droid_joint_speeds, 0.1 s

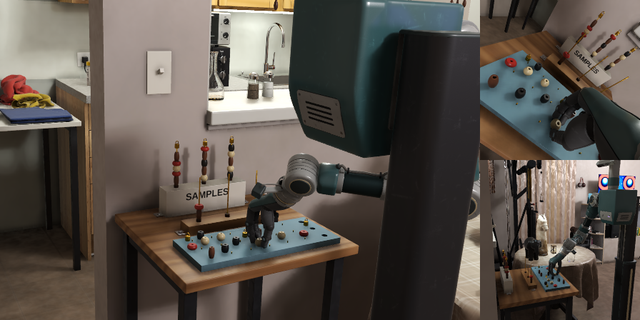R joints 6 31 -47 113 -5 -67 51, 428 -60 33, 5 0 -100, 99 9 5, 14, tips 15 31 125, 24 62 126, 6 59 126, -10 40 66, -21 39 59. Torso joints 837. Base. Camera -636 640 574, 83 -49 -26, -50 -86 5

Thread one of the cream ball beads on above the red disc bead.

[0.00, 0.00, 0.00, 0.00, 0.00, 0.00, 0.00, 1.00, 0.000, -0.021, -0.001, 0.000, 0.010, 0.000, 0.000, 0.009, -0.001, 0.000, 0.000, -0.010, 0.000, 0.000, 0.000, 0.000, 0.000, 0.000, 0.00]
